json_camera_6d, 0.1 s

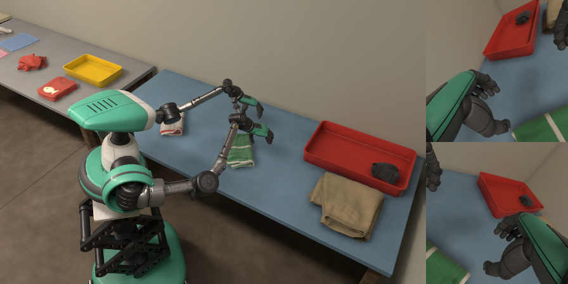R 228 -11 1642, 11 64 76, 97 -22 5, 55, tips 15 12 124, 21 82 125, 4 82 125, -12 82 122, -28 85 109. L 205 -130 1771, 15 78 61, -99 15 4, 55, tips 15 -12 124, 21 -82 126, 4 -82 125, -13 -82 121, -28 -84 109. Base. Camera 1296, -3 -73 -68
{"right": {"position": [0.228, -0.011, 1.642], "rotation": [-0.197, -0.733, 0.651, 0.974, -0.220, 0.047], "gripper": 0.055, "thumb": [0.015, 0.012, 0.124], "index": [0.021, 0.082, 0.125], "middle": [0.004, 0.082, 0.125], "ring": [-0.012, 0.082, 0.122], "little": [-0.028, 0.085, 0.109]}, "left": {"position": [0.205, -0.130, 1.771], "rotation": [0.061, 0.607, -0.792, -0.988, 0.152, 0.041], "gripper": 0.055, "thumb": [0.015, -0.012, 0.124], "index": [0.021, -0.082, 0.126], "middle": [0.004, -0.082, 0.125], "ring": [-0.013, -0.082, 0.121], "little": [-0.028, -0.084, 0.109]}, "base": [0.000, 0.000, 0.000]}

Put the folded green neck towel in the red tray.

{"right": {"position": [0.228, -0.010, 1.642], "rotation": [-0.197, -0.733, 0.651, 0.974, -0.220, 0.047], "gripper": 0.055, "thumb": [0.015, 0.012, 0.124], "index": [0.021, 0.082, 0.125], "middle": [0.004, 0.082, 0.125], "ring": [-0.013, 0.082, 0.122], "little": [-0.028, 0.085, 0.109]}, "left": {"position": [0.206, -0.130, 1.771], "rotation": [0.061, 0.607, -0.792, -0.988, 0.152, 0.040], "gripper": 0.055, "thumb": [0.015, -0.012, 0.124], "index": [0.021, -0.082, 0.126], "middle": [0.004, -0.082, 0.125], "ring": [-0.013, -0.083, 0.121], "little": [-0.028, -0.084, 0.109]}, "base": [-0.013, 0.030, -0.032]}
